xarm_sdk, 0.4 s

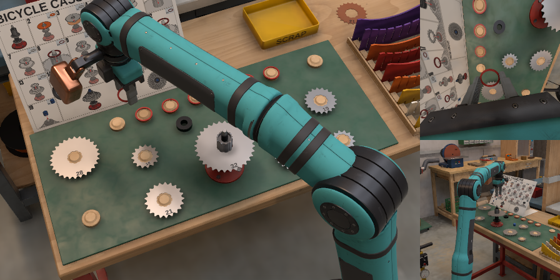R 631 428 164, 0 0 -100, -92 -39 0, 41. Camera -157 408 1143, 53 -11 -84, -24 -97 -2
arm.set_servo_cartesian([631.1, 428.3, 163.5, -179.9, 0.3, -67.2])
arm.set_gripper_position(315)

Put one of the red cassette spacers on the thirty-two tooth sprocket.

arm.set_servo_cartesian([562.1, 341.9, 184.7, -180.1, 0.2, -67.3])
arm.set_gripper_position(237)
